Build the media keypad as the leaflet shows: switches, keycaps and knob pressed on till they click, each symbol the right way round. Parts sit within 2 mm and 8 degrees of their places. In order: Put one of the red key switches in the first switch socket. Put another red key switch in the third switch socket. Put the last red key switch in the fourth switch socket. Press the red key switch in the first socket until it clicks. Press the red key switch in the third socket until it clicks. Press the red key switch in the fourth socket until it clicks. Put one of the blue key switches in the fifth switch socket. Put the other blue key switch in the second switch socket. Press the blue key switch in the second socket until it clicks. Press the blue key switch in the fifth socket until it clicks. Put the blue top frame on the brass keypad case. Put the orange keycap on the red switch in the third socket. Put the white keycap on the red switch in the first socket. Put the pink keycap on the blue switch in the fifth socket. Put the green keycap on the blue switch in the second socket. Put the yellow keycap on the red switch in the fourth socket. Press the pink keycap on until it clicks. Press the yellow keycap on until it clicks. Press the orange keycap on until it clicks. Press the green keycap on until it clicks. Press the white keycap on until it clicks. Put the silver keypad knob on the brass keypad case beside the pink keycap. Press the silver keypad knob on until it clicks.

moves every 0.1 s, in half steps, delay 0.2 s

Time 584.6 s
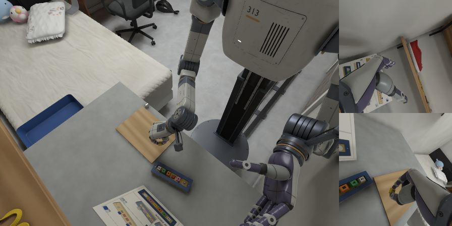C558 R484694332499600500400499504003t515533624i517558626m507545563r489543556l478542551e518659414 L533595263403486482486474595096t515512623i521394624m504394625r487393622l472396602e630655316

R519500458498458499500e472494496
R519500458500458500500t504515495r500501500e460490495
R519500456500458500500e459488492
R519500456500458500500e465488490
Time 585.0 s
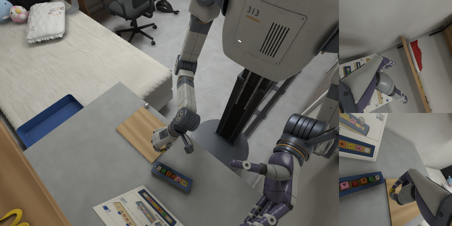C558 R488694324500600500403500476003t515533624i517558626m507545563r489543556l478542551e514658413 L533595263403486482486474595096t515512623i521394624m504394625r487393622l472396602e630655316

R521500458501458498500
R521500458498458499500
R521500458498460499500
R519500456498458499500
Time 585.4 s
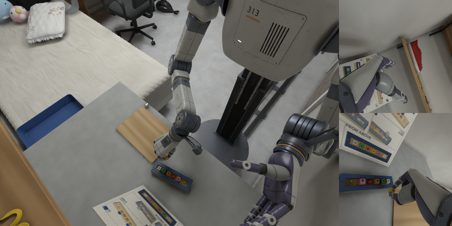C558 R491694316499600500413500451003t518533624i517558626m507545563r490543556l478542550e507656411 L533595263403486482486474595096t515512623i521394624m504394625r487393622l472396602e630655316

R519500456500458500500
R517502457500458500500
R518508459500460500500
R516514465499464498500
